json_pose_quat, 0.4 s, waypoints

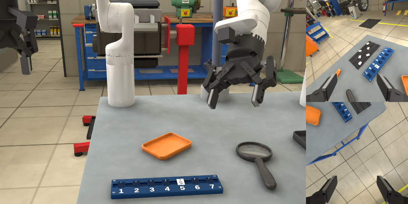R 471 -500 220, 12 4 -99, 88 -47 9, 85. L 494 -48 173, 73 -29 -62, -56 -78 -29, 85. Camera 1065 -184 385, -93 -3 -35, -4 100 0
{"right": {"position": [0.471, -0.500, 0.220], "rotation": [0.015, 0.855, 0.515, 0.062], "gripper": 0.085}, "left": {"position": [0.494, -0.048, 0.173], "rotation": [0.001, 0.835, -0.334, 0.438], "gripper": 0.085}}

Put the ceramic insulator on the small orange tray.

{"left": {"position": [0.500, -0.085, 0.147], "rotation": [-0.012, 0.871, -0.116, 0.478], "gripper": 0.033}}
